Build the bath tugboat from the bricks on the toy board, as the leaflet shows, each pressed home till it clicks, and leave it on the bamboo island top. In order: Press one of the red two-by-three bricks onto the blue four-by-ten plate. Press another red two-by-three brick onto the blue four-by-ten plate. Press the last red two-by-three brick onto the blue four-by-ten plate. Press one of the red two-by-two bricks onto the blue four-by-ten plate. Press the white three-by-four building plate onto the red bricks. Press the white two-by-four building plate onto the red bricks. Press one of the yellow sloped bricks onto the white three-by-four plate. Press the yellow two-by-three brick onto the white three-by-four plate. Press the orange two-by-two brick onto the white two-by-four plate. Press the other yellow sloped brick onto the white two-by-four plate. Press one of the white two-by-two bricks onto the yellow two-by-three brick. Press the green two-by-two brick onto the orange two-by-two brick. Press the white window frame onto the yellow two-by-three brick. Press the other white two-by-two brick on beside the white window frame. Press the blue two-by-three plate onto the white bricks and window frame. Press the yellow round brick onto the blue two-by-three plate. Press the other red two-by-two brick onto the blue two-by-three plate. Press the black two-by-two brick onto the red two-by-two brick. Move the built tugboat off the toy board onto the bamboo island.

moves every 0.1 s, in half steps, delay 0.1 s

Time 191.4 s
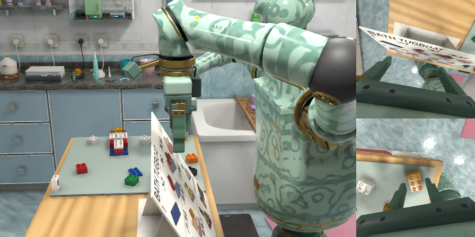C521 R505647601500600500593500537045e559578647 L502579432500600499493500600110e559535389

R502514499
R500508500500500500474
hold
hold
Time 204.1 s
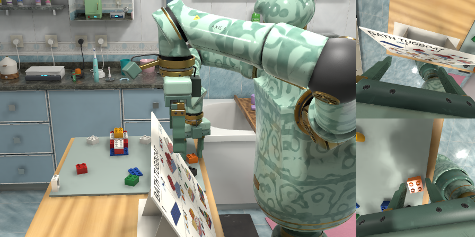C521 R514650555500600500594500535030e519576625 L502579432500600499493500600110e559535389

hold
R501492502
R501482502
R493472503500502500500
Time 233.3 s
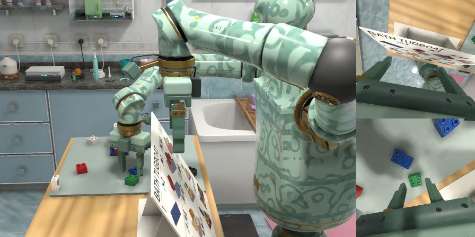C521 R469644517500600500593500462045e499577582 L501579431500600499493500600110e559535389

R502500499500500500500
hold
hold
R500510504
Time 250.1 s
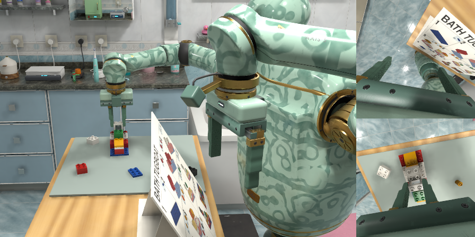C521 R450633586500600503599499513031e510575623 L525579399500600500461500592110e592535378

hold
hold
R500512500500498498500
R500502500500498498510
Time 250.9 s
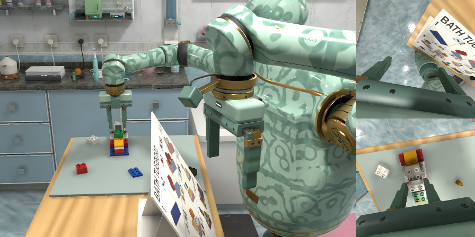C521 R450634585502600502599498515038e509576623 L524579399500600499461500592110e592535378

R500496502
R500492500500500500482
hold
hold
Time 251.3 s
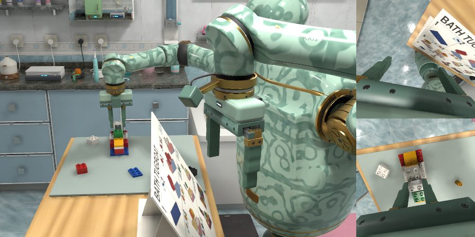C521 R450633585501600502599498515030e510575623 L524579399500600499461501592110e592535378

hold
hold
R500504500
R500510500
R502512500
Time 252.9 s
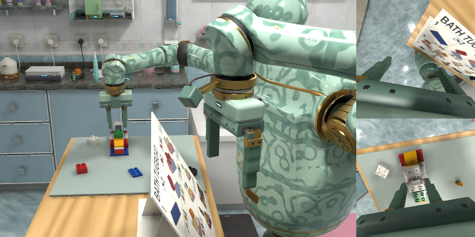C521 R450634585501600502599498515042e510576623 L524579399500600499461500592110e592535378

R500474500
R500456500
R502466500
hold
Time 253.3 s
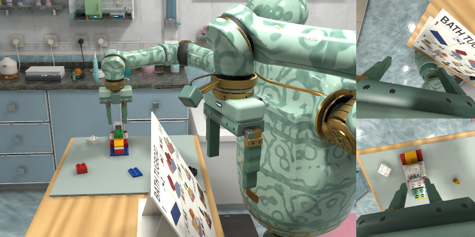C521 R450628585501600502599498515042e510575623 L524579399500600499461500592110e592535378

hold
R500500500500500500460
R500500502500500500460
R500498502500500500460
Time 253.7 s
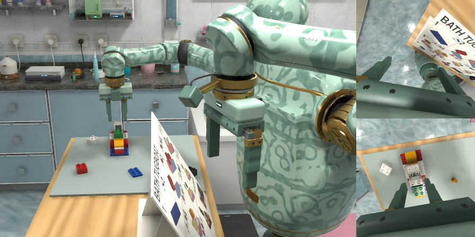C521 R450628585501600502599498515028e510575623 L524579399500600499461500592110e592535378

R500500502500500500487
hold
hold
hold
R502504500
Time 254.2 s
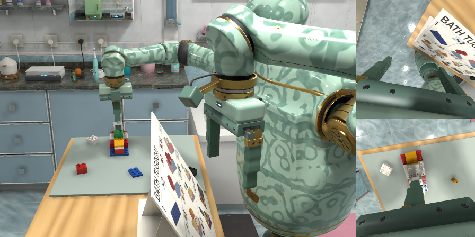C521 R450628585501600502599498515000e510575623 L524579399500600499461500592110e592535378

R502510500
R500516500
R500518500
R500522500
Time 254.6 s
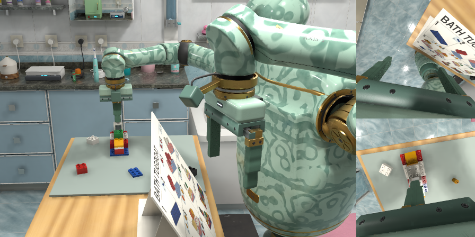C521 R450629585501600502599499515000e510575623 L524579399500600499461500592110e592535378

R500526502
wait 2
R500532502
R500536502
hold
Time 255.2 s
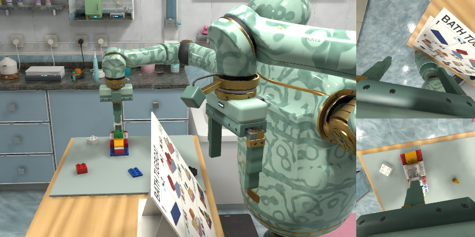C521 R450629585500600502599500515000e510575623 L525579399500600500461500592110e592535378

hold
R500518502
R500500502500500498520
R500486500
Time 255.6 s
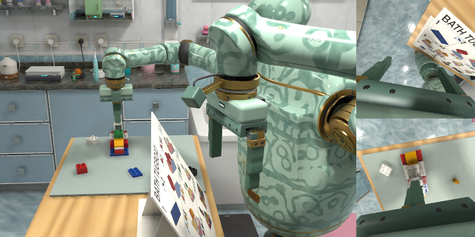C521 R450629585501600503599499515000e510575623 L524579399500600500461500592110e592535378

R500476500
R502480500
hold
R500500500
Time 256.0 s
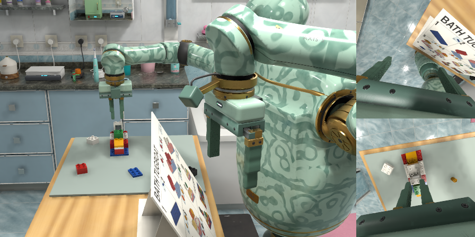C521 R450625585501600502599499515020e510575623 L524579399500600499461500592110e592535378

hold
hold
hold
R500510500498500502524
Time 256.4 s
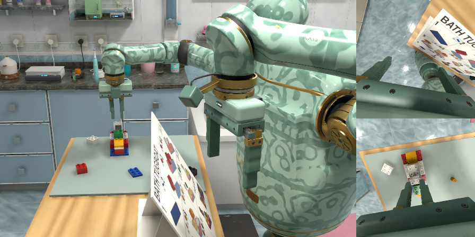C521 R450625585501600502599499515020e510575623 L524579399500600499461500592110e592535378

R500522502
R502530502498500502500
R502530500
R502532500
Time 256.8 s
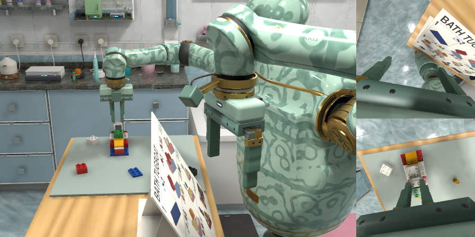C521 R449629585498600501599502515030e511575623 L524579399500600499461500592110e592535378

R502538502500500498470
R496536502500500500500
hold
hold
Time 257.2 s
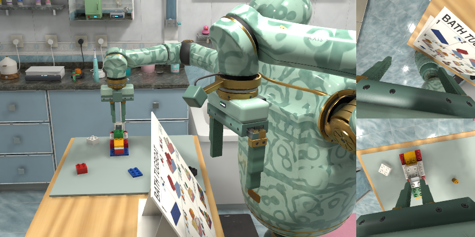C521 R450629585500600501599500515022e510575623 L525579399500600500461500592110e592535378

R496538504
hold
hold
hold
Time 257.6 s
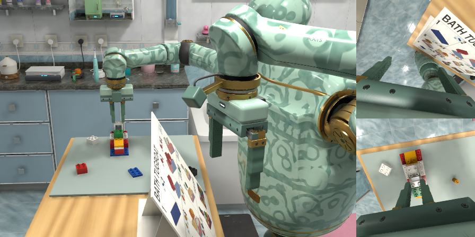C521 R450629585500600502599500515022e510575623 L525579399500600500461500592110e592535378

hold
hold
R496504502500500500521
hold
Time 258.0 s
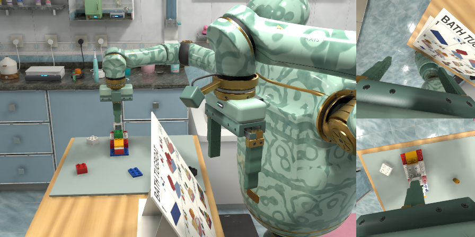C521 R450629585500600502599500515005e510575623 L524579399500600499461500592110e592535378

hold
hold
hold
R498498502
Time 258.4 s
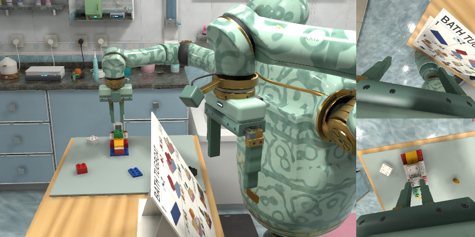C521 R449629585500600502599500515021e510575623 L524579399500600499461500592110e592535378

R498494502
R500492502498500500500
R504492504496500502523
hold
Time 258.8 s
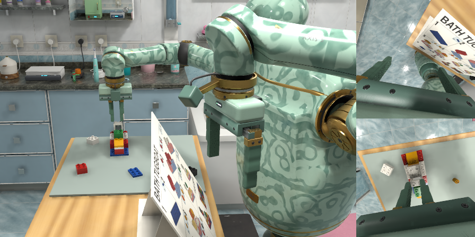C521 R449628586500600501599500515021e511576623 L524579399500600499461500592110e592535378

hold
hold
R500502500
R500518500
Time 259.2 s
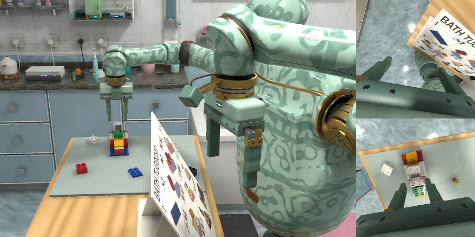C521 R449628586499600500599501515044e511576624 L524579399500600499461500592110e592535378

R502532500
R502532500
R500522500
R500510500
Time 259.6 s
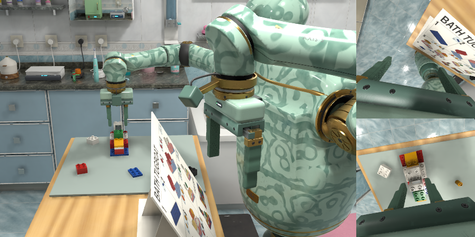C521 R449634586499600500599501515044e511576624 L524579399500600499461500592110e592535378

R502504500
hold
R502500502500500500460
R500500502500500500460
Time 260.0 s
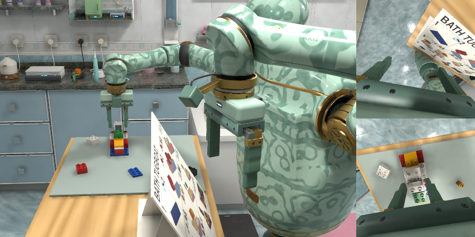C521 R449634586499600500599501515042e511576624 L524579399500600499461500592110e592535378

R500500500500500500460
R500500500500500500490
R500500500500500500490
R500504500500500500490
R500510500
R500516500
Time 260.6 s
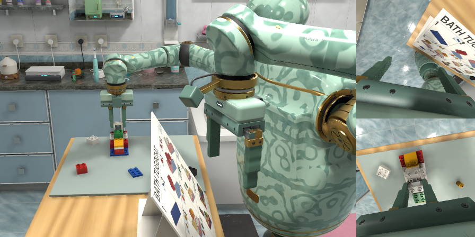C521 R449634586499600500599501515031e511576624 L524579399500600499461500592110e592535378

R500518500
R500520500
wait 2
R500512500
R500504500
R500500500
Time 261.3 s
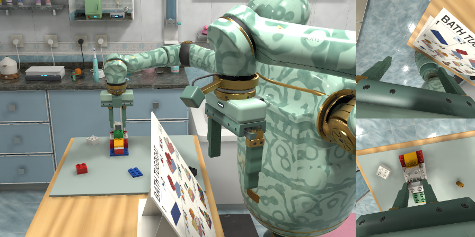C521 R449634586499600500599501515031e511576624 L524579399500600500461500592110e592535378

R500496500
hold
hold
hold
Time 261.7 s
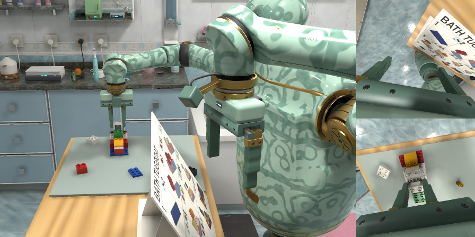C521 R449634586499600500599501515031e511576624 L524579399500600499461500592110e592535378

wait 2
R500502500500500500511
hold
R502500500
hold
R500494500
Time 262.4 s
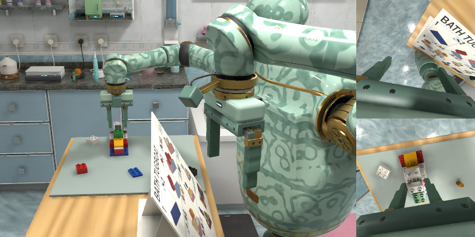C521 R449634586499600500599501515042e511576624 L524579399500600499461500592110e592535378

R500464500
R500432500
R502426500500500498500
R502440500
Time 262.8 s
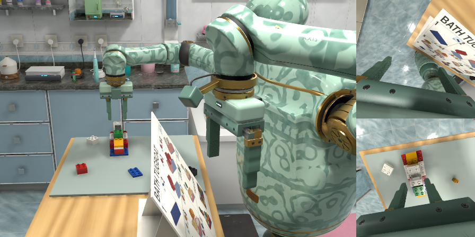C521 R449623586500600500599500515042e511575623 L524579399500600499461500592110e592535378

R500466500
hold
hold
hold
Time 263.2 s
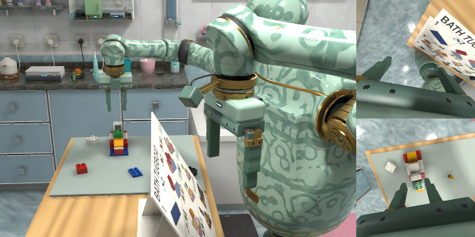C521 R449619586500600500599500515042e510574623 L524579399500600499461500592110e592535378

R502500500498500500500 B500500499
B497496489
B492489472
R501500506500500500500 B487484457
R501502508 B485482450
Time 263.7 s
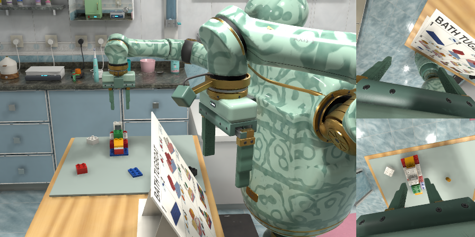C521 R455619597500600500600500509042e521574634 L519579406500600500466500594110e584535383

B486483454
B490488467
B495495484
hold
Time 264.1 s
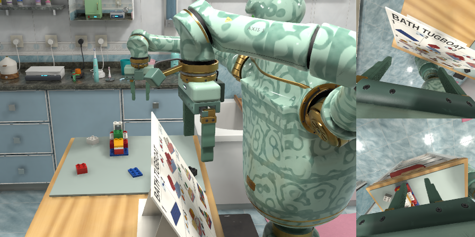C521 R469619620500600499600500498042e536575646 L510579423500600499478501597110e574535390

hold
hold
hold
hold
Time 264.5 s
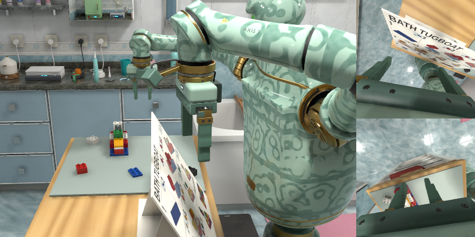C521 R469619620500600500600500497042e536574646 L510579423500600499478501598110e574535390

hold
hold
hold
R500500500500500500504
